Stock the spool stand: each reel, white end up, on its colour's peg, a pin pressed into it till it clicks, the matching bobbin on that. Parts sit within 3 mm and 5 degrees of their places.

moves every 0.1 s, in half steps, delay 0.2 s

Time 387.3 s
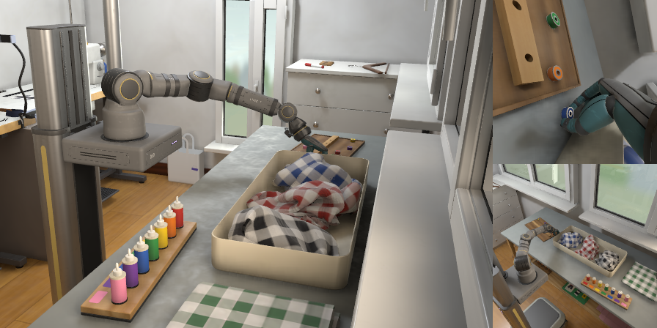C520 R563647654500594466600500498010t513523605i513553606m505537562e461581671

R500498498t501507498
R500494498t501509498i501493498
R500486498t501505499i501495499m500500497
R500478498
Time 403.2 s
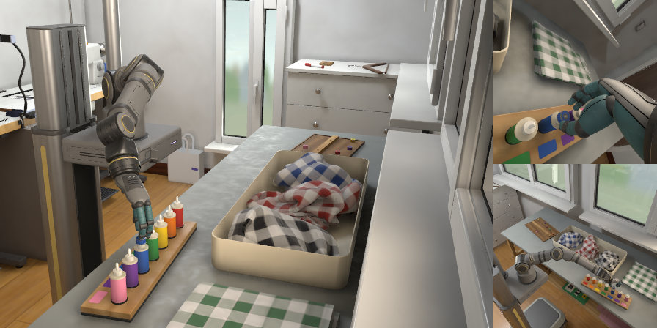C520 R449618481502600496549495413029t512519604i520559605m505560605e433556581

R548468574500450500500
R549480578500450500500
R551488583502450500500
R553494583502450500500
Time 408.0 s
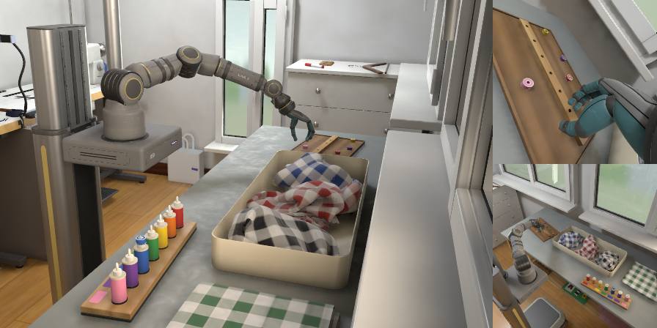C520 R553634696505600499600495496029t512518604i520560605m505560605e451564682

hold
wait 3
R499496496
hold
hold
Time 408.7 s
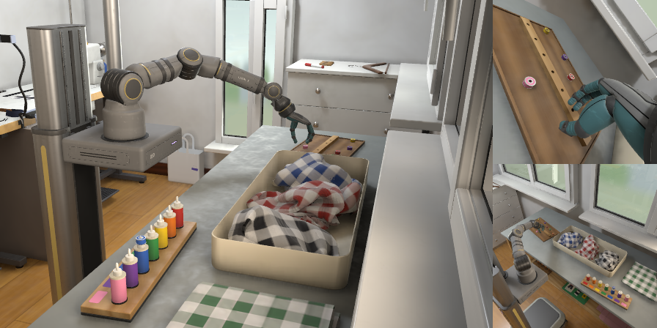C520 R553634696505600499600495496029t512518604i520560605m505560605e451564682

hold
hold
B502502500
B506509500
B513520500
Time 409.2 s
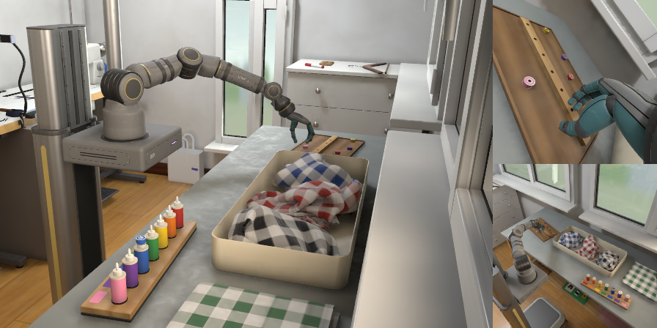C520 R553634696505600499600495496029t512518604i520560605m505560605e451564682

B520531500
B526540500
B531547501
B535553501
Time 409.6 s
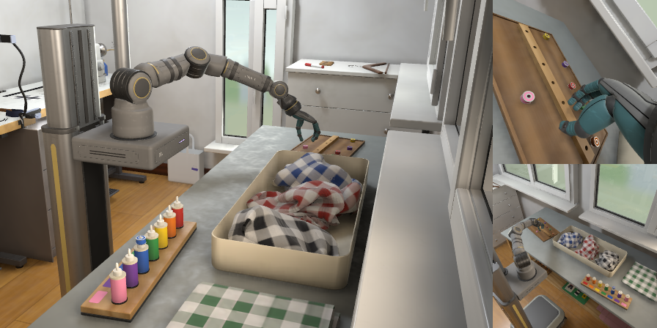C520 R563634704505600499600495496029t512518604i520560605m505560605e461564690

B537557501
B538558500
B538558500
B537555500
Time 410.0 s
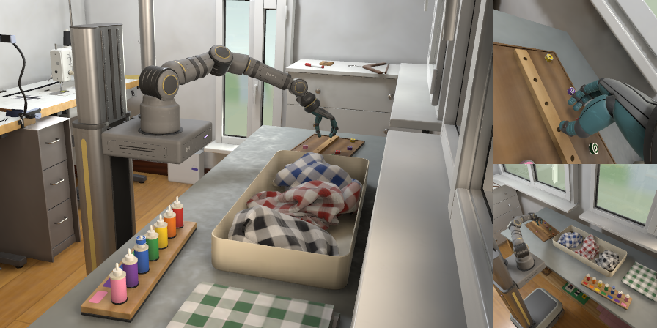C520 R584634722505600499600495496029t512518604i520560605m505560605e482564707

B534551500
B529544500
B523536500
B517526501
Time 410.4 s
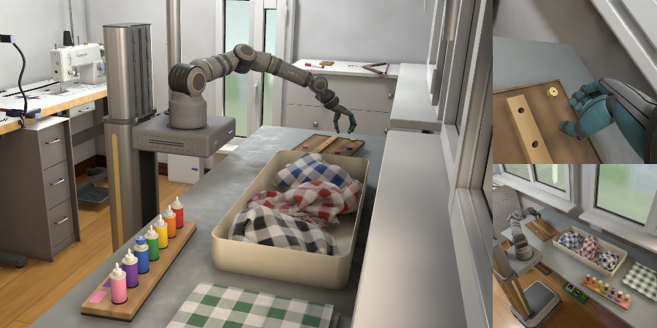C520 R602634736505600499600495496029t512518604i520560605m505560605e497564720

B510516501
hold
hold
hold
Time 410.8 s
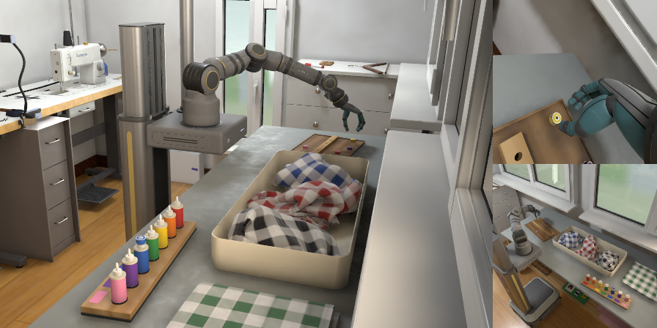C520 R610634743505600499600495496029t512518604i520560605m505560605e508564729

hold
hold
hold
hold
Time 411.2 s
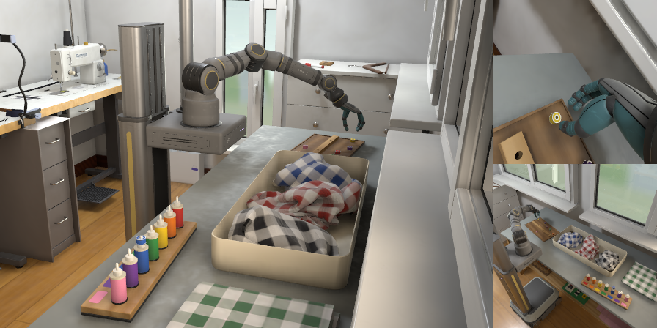C520 R610634743505600499600495496029t512518604i520560605m505560605e508564729

R502520499
R506540500
R509554498
R509552498
R505540497
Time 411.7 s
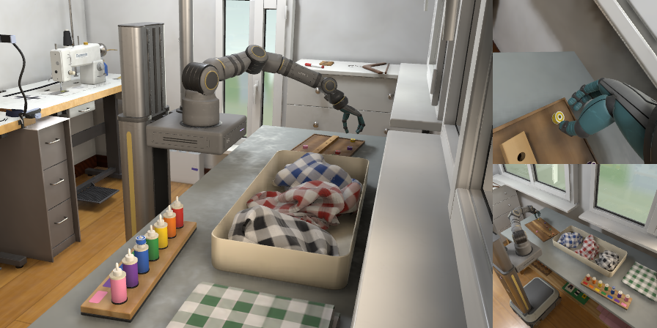C520 R611639743505600499600495496029t512518604i520560605m505560605e509567728

R502530499
hold
R500508498
hold
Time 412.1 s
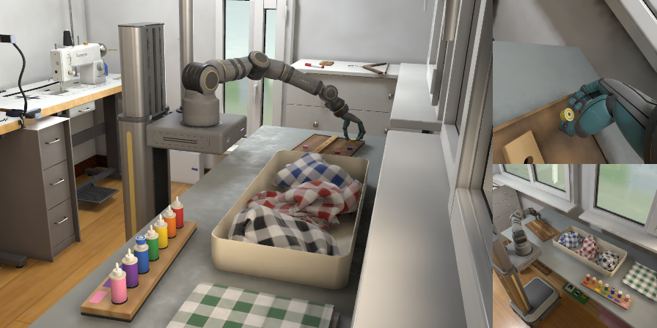C520 R611645743505600499600495496029t512518604i520560605m505560605e510572727

hold
Rt500502500i500498500m500497500
Rt500504500i500496500m500495500
Ri500496500m500495500
Rt500504500i500496500m500495500
Rt500504500i500496500m500495500
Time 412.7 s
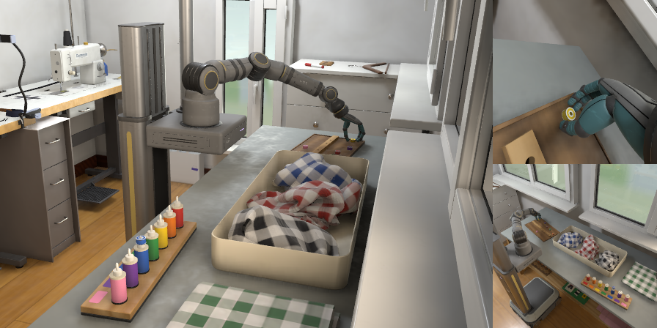C520 R611645743505600499600495496024t513521604i520558605m505557605e511572727

Ri500496500m500495500
Rt500503500i500496500m500495500
Rt500498500i500496500m500500499
Ri500496500m500501499
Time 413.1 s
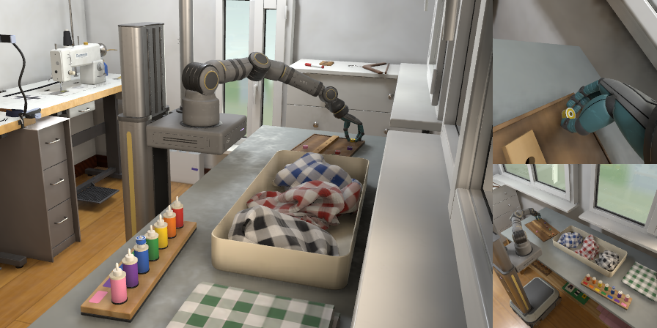C520 R611645743505600499600495496016t513524604i520553605m505552606e511572727

Rt500499500i500495500
Ri500495500
hold
Rt500506499i499499499m500499500
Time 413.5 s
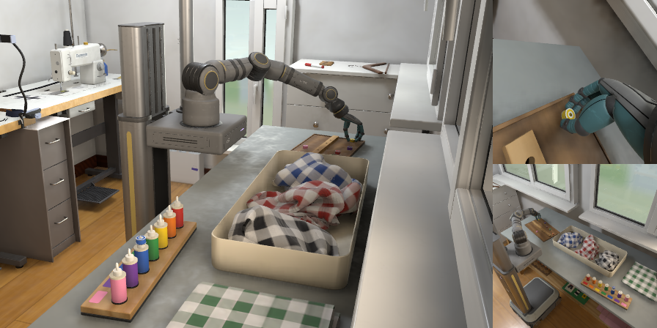C520 R611645743505600499600495496016t513522604i520549606m505552605e511572727

Rt501508498i499499499m500498499
Rt501509498i499498499m500497499
R499496498t501506499
R499490498i499496498
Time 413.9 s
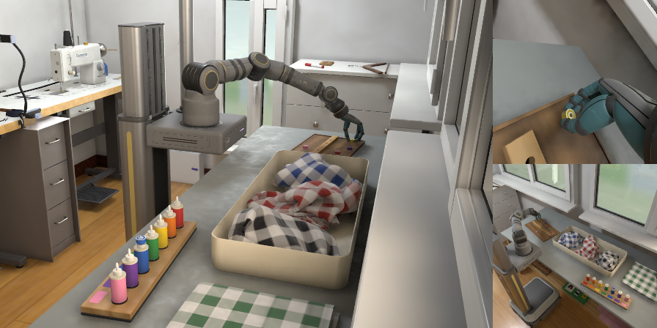C520 R611645743505600499600495496014t512524604i520549605m505552605e511572727

R500482500
R500474498t501506499i499496499
R500464498
R499460498
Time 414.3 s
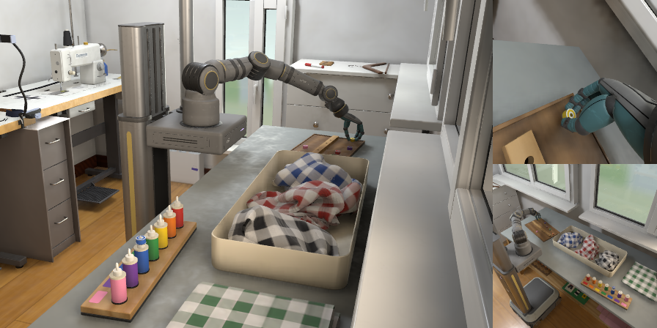C520 R611643743505600499600495496014t512524604i520548605m506552605e510570727

R499466498
hold
R500492498
R500498498500502500500t501507498m500497499
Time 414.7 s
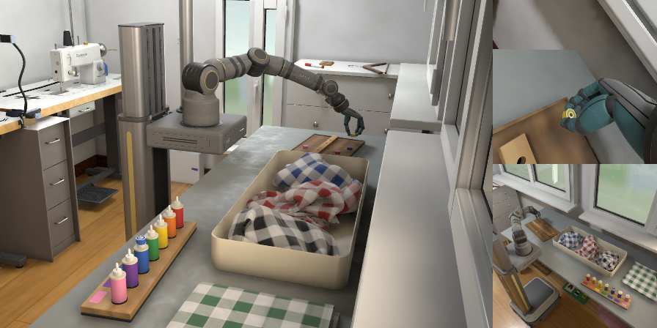C520 R611638743505600500600495496013t513524604i520548606m506552605e509567728

hold
hold
hold
B500496500
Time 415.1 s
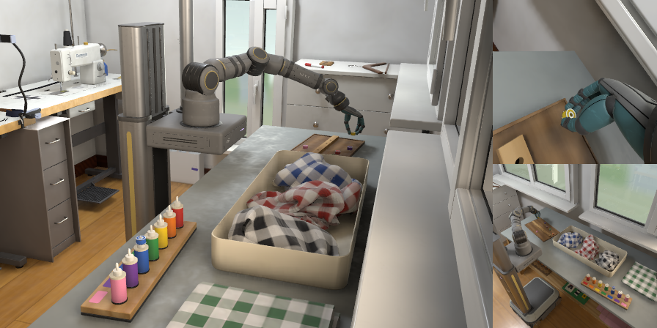C520 R611637743505600499600495496013t513524604i520548606m506551605e509567728

B500483500
B500467500
B500454499
B500452499
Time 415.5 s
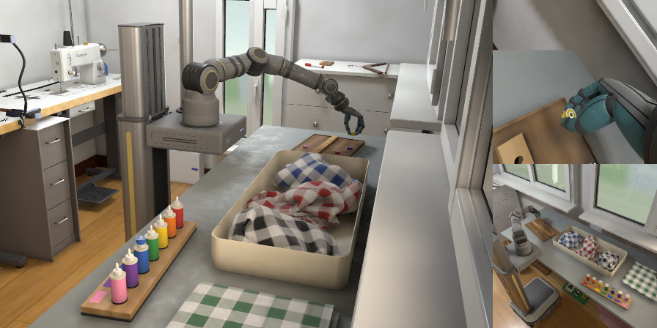C520 R610638740505600499600495496013t513524604i520548606m506551605e507567722

B500459499
B500475500
hold
hold
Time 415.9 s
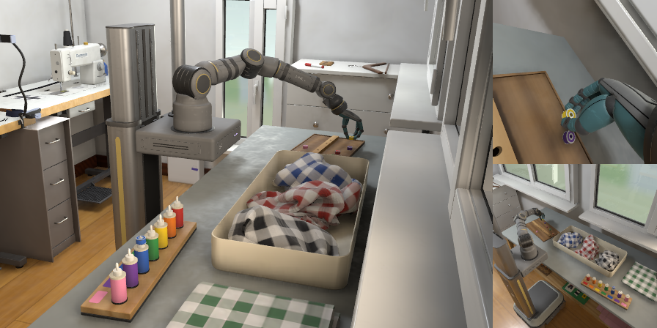C520 R605637722505600500600495495013t513524604i520548606m506551605e503567706

hold
hold
hold
hold
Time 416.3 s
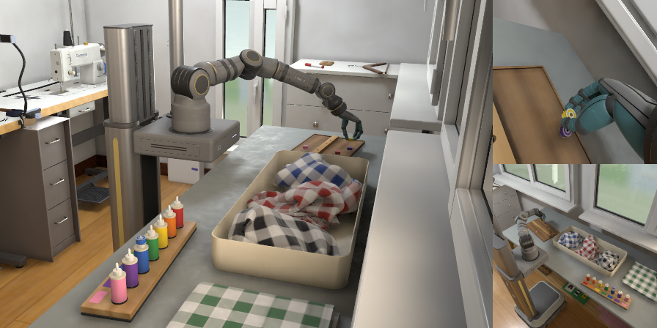C520 R605638722505600499600495495013t513524604i520548606m506551605e503567706

hold
R499468496502494500500
R497434489504488499500
R492400473508482500500
R484388455510476500500
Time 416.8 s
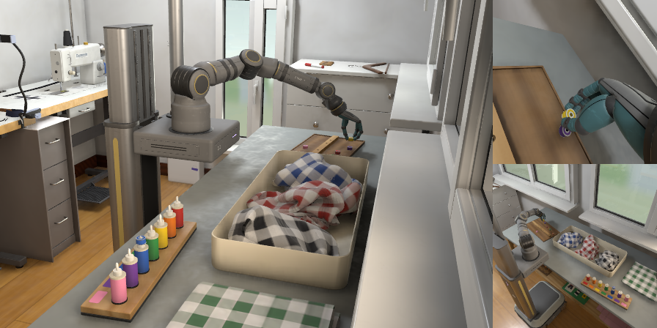C520 R605636722505600500600495497013t513524604i520548606m506551605e503564706

R476394430510474502500
R468408412510474502500
R463430394510476502500t500507498i499495498
R459450385510478502500e484410397
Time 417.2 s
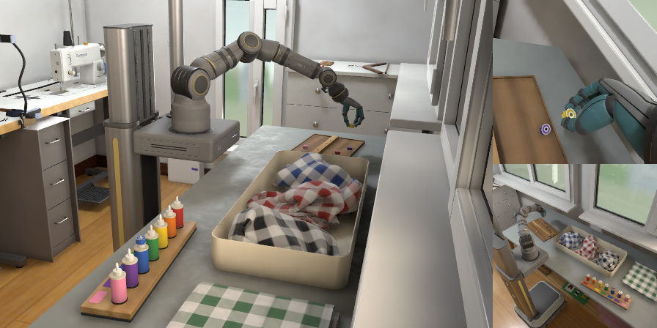C520 R602619714505600506599495509013t513524604i520548606m506551605e501544696

R457468376508480502500e484428397
R455482373508482502500t501508498e485444402
R454490371508484502500e486458408
R454496369508484502500
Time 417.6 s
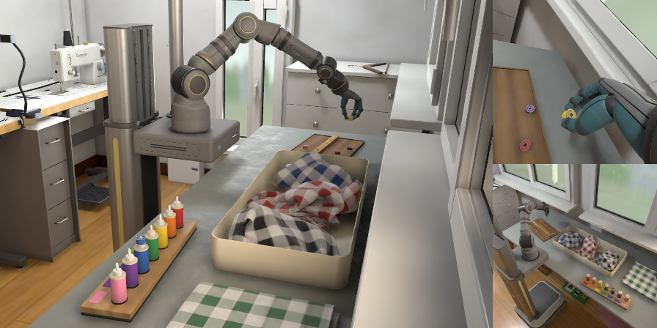C520 R596611696503599511598495521013t512524604i520548605m506551605e499531679

R454498371508486502500
R454498369506488501500
R454498369505490503500
R454498371505492503500
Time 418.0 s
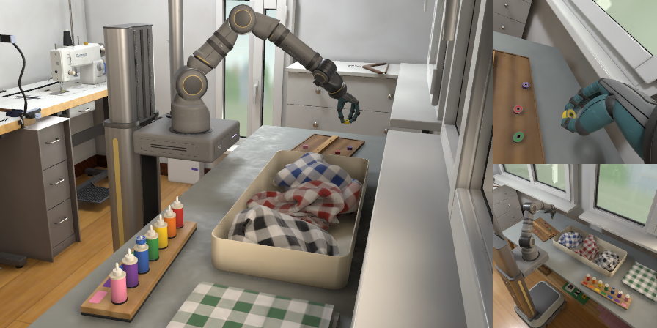C520 R588610675501599516596494529013t512524604i520548605m506551605e496526666

R454500371505494503500
R454500371504494501500
R452498370504496501500e500504459
R450498372504496501500
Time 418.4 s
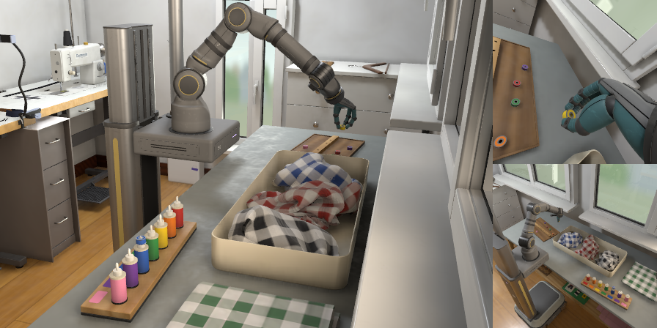C520 R581610654499598519594495533013t512524604i520548605m506551605e495525657

R447498375
R445500375501498502500
R442500378501498502500
R440500378
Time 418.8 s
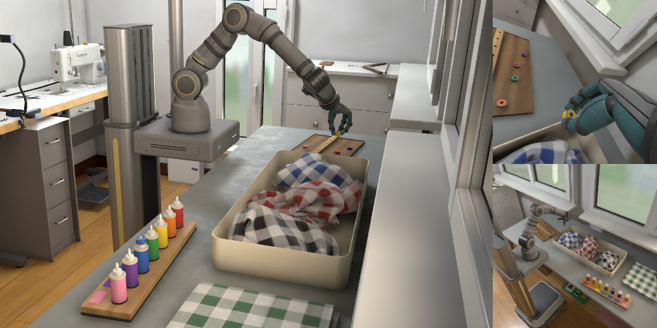C520 R573609633499598520594494534013t512524604i520548605m506551605e495526650

R435500381
R433500382502500500500
R428500383
R426500385500502500500
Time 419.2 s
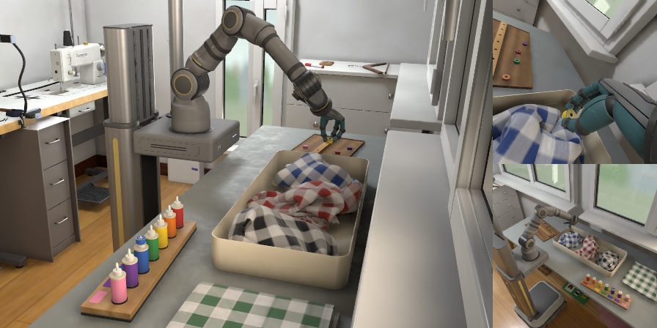C520 R563609614498598521593495535013t512524604i520548605m506551605e494528641

R423498388500506500500
R422500390498510500500e489520454
R418500393498514500500e486520455
R417500395498516500500
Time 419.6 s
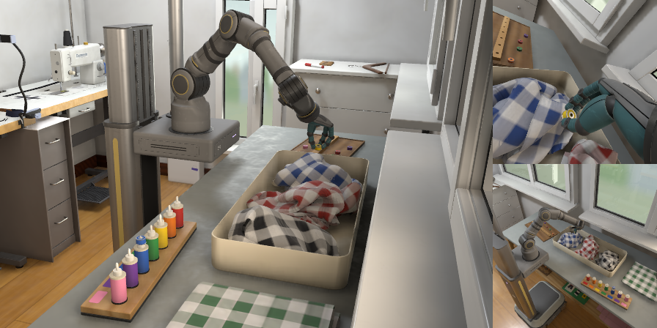C520 R551609595498598521594494533013t512524604i520548605m506551605e492532633

R413500396498520500500t502508498i500496499m499497499
R410500399498524501500
R407502403498528501500
R406500404496532501500
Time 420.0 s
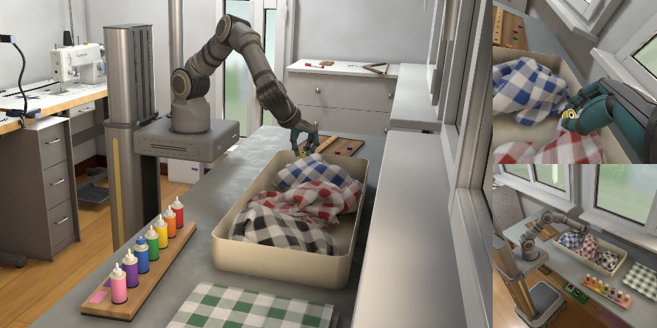C520 R537609577501598520597494524013t512524604i520548605m505551605e489535625

R404500406496536499500
R402500407494538500500
R399500411494542500500e470510472
R396500414494544500500
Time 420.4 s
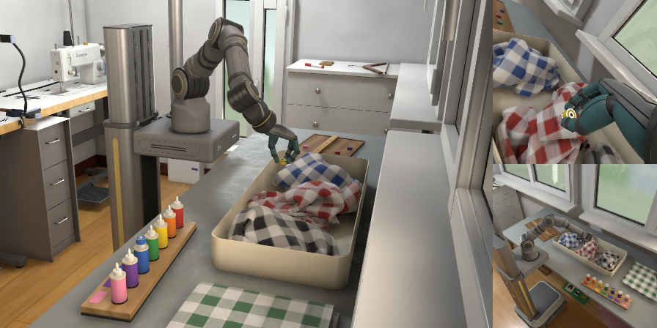C520 R522610561504598518600495507013t513524604i521548606m505551605e483536619

R395500416494546500500
R395500418493548502500
R398500421493550502500
R402500424493550502500
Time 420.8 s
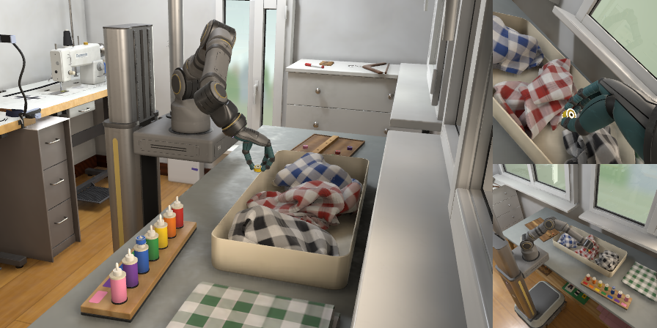C520 R505610547508599514598495482013t513524604i521548606m505551605e478538615

R407502425493550502500
R409502428493550504500
R412500431493550504500
R414500433493550504500
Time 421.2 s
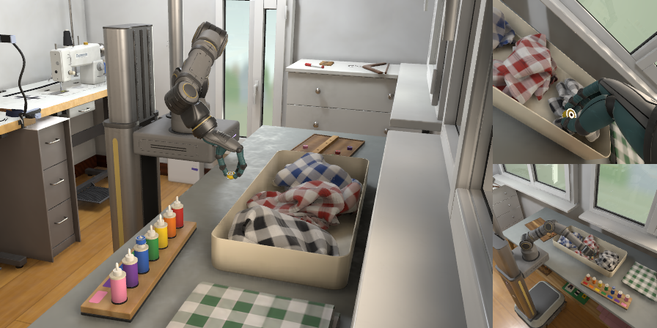C520 R489610534510599508589495456013t513524604i521548606m505551605e473540611

R418500434493550504500
R418502434494550507500e490520483
R421504437494550507500e494524482
R422510439494550507500
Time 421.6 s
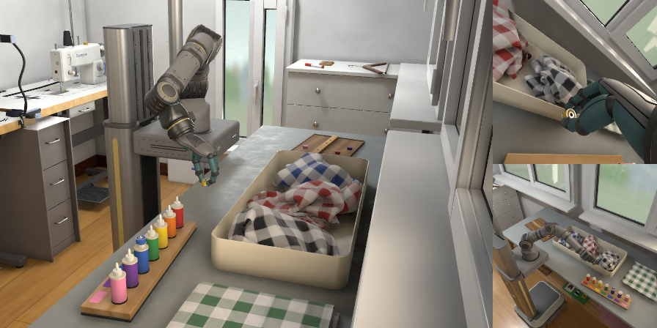C520 R475610523509600502574495432013t513524604i521548606m505551605e470542609

R426516440494550507500
R430524441494548507500
R442538452497534505500
R455546464497520503500
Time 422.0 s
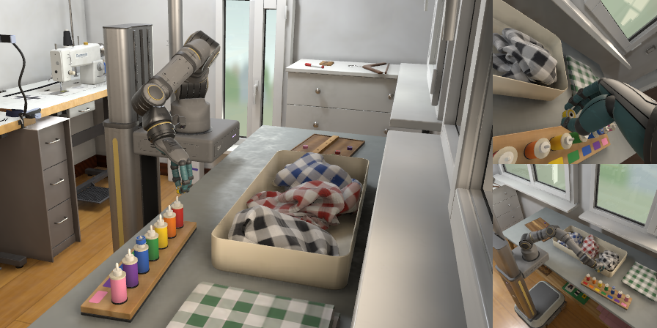C520 R462612512505600497552495415013t513524604i521548606m505551605e468547605

R476538480
R488522491
hold
hold
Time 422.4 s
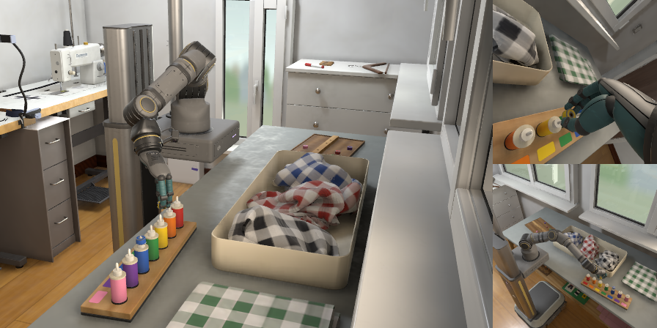C520 R455619506503600496541495409013t513524604i521548606m505551605e466553602

hold
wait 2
R503498503
hold
hold
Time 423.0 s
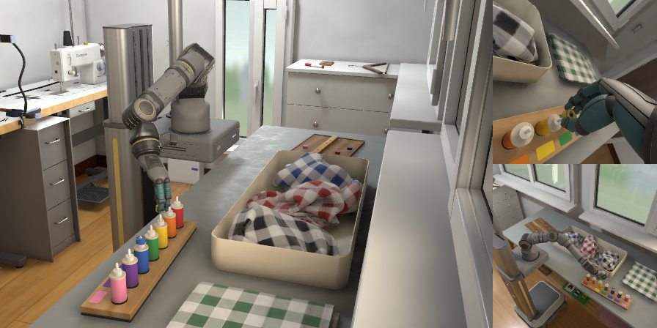C520 R454619506503600495541495409013t513524604i521548606m505551605e466553602

Rt500507499i498495498
R502500500
hold
hold
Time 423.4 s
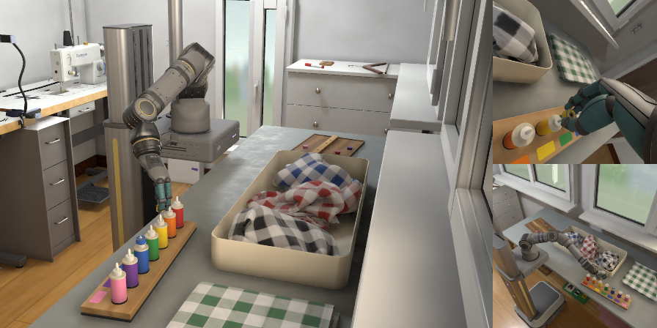C520 R455619506503600495541495409013t512524604i520547605m505551605e466553602

R502504500
R500510502
R500514502
R500516502
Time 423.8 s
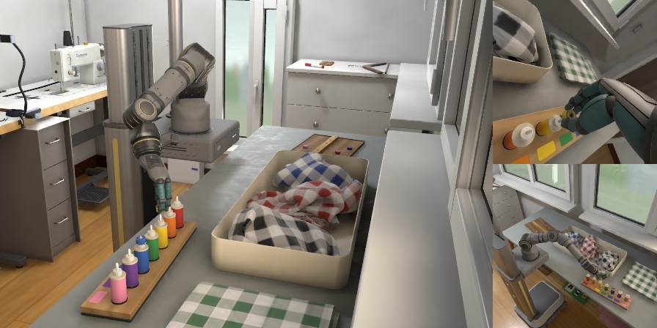C520 R455620506503600495541495409013t512524605i520547605m505551605e466553602

R500516500
R502518500
R502518500
R502520500
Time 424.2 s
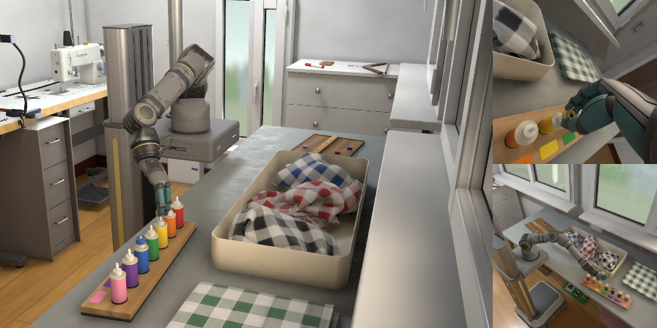C520 R454622507503600495541495409013t512524605i520547605m505551605e465554602

hold
hold
hold
R502500500
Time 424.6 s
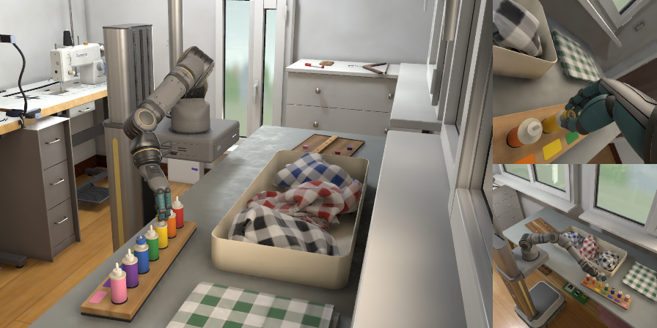C520 R455625507503600495541495409013t512524605i520547605m505551605e465555601

hold
hold
hold
Rt501506499i500497499m500498500
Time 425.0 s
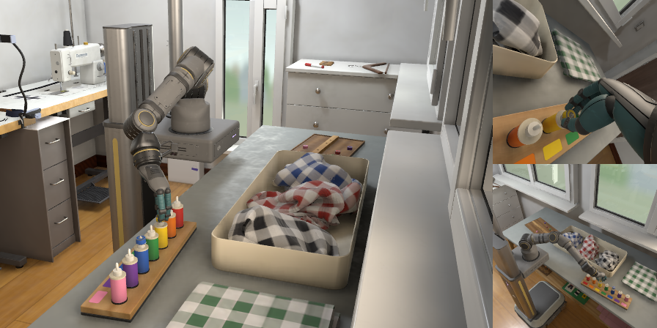C520 R455625507503600495541495409013t512524605i520547605m505551605e465555601

Rt500502500i500499500m500499500
Rt500499500i500501500m500501500
Rt500499500
R502502500t500498500i500502500m500502500
Rt500498500i500503500m500503500
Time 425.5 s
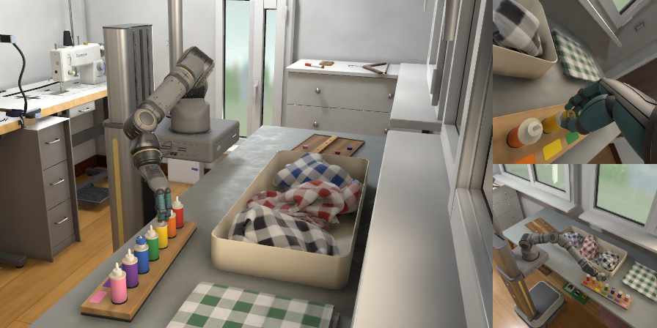C520 R455625507503600495541495409015t512523605i520548605m505552605e465555601

Rt500495500i500507500m500506500
R500494500t501496500i500510500m500506500
R501474502t501498500
R507450506500498500500
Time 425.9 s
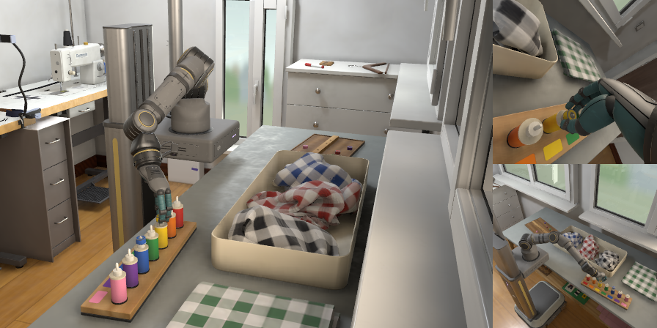C520 R455626507503600495541495409023t512519605i520553605m505556605e465555601

R529428524500490500500i500502500m501501500
R555418543500482502500i500501500e538436538
R582432566500476502500
R601452581500474500500m500501500
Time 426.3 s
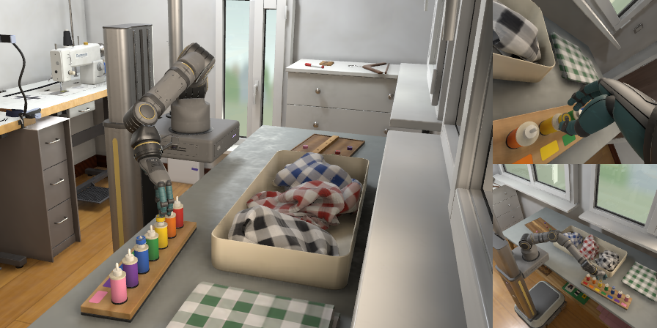C520 R457618508503600495544494410029t512518605i520560605m505559605e468549604

R612476590502474500500
R617490593502472500500
R619498594502472500500
R618500596502470500500
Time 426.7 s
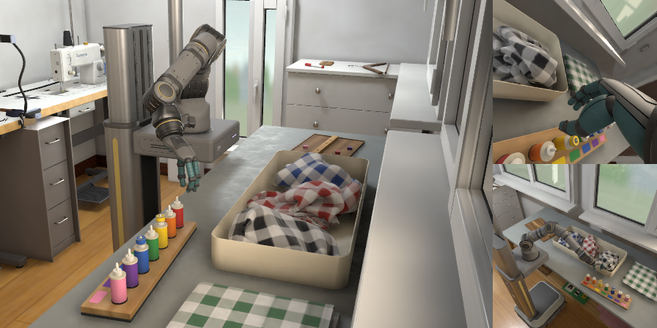C520 R472610521503600495556494417029t512518605i520560605m506560605e476536615

R618500596502470500500e527456565
R618500596502470500500e524462562
R619500594500472500500e520466559
R617500593500472500500
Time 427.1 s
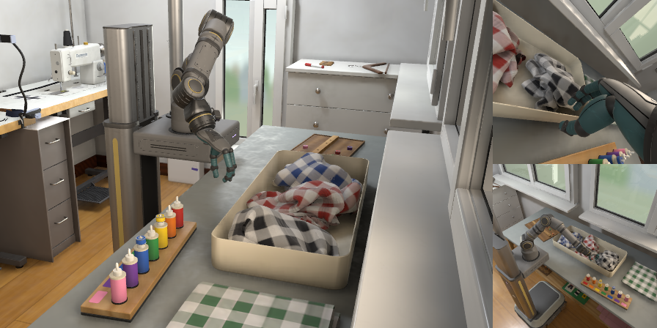C520 R492610537503600496569495428029t512518605i520560605m505560605e480528626

R617500593500470500500
R616500597502470500500
R614500598502468500500
R611500600502470500500
